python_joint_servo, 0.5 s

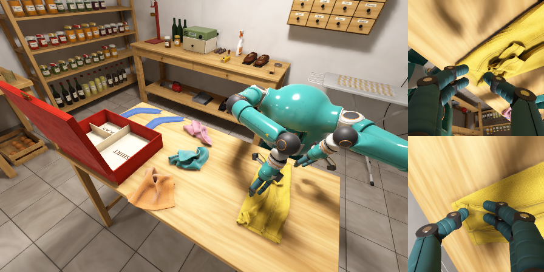R joints 134 35 -83 66 91 -96 -101, 628 -33 103, 19 -17 -97, -91 33 -24, 22, tips 0 -20 146, 12 19 146, -12 19 147. L joints 112 73 -56 124 -61 83 46, 378 91 102, -16 -33 -93, 84 -55 5, 22, tips 0 20 145, 12 -19 147, -12 -19 147. Torso joints 332. Base. Camera 1116 -7 714, -68 -37 -63, -51 86 5
right.servo_j([2.343, 0.613, -1.449, 1.147, 1.596, -1.678, -1.761])
right.gripper.move(0.022)
right.move_thumb(0.000, -0.020, 0.146)
right.move_index(0.012, 0.019, 0.146)
right.move_middle(-0.012, 0.019, 0.147)
left.servo_j([1.962, 1.281, -0.985, 2.171, -1.069, 1.441, 0.805])
left.gripper.move(0.022)
left.move_thumb(0.000, 0.020, 0.145)
left.move_index(0.012, -0.019, 0.147)
left.move_middle(-0.012, -0.019, 0.147)
torso.move(0.332)
base.move(0.000, 0.000, 0.000)

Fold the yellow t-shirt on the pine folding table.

right.servo_j([2.301, 0.904, -1.350, 1.595, 1.727, -1.686, -1.374])
right.gripper.move(0.023)
right.move_middle(-0.012, 0.020, 0.147)
left.servo_j([2.018, 1.328, -0.977, 2.260, -1.107, 1.508, 0.855])
left.gripper.move(0.023)
left.move_thumb(0.000, 0.021, 0.146)
left.move_index(0.012, -0.020, 0.147)
